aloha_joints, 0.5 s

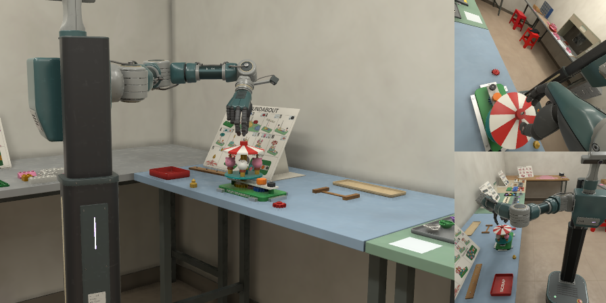R joints 95 29 87 93 -130 -96 98, 109 -574 209, 1 -1 -100, -74 67 -1, 44, tips 15 17 125, 24 76 125, 6 76 125, -10 40 66, -21 39 59. Torso joints 656. Base. Camera -1556 307 424, 89 -44 -15, -44 -90 0
[1.656, 0.501, 1.511, 1.632, -2.274, -1.682, 1.703, 0.46, 0.015, 0.017, 0.125, 0.024, 0.076, 0.125, 0.006, 0.076, 0.125, -0.010, 0.040, 0.066, -0.021, 0.039, 0.059, 0.656, 0.000, 0.000, 0.000]

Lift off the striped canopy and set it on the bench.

[1.611, 0.510, 1.577, 1.632, -2.229, -1.647, 1.722, 0.33, 0.015, 0.024, 0.125, 0.024, 0.069, 0.125, 0.006, 0.070, 0.125, -0.010, 0.040, 0.066, -0.021, 0.039, 0.059, 0.656, 0.000, 0.000, 0.000]
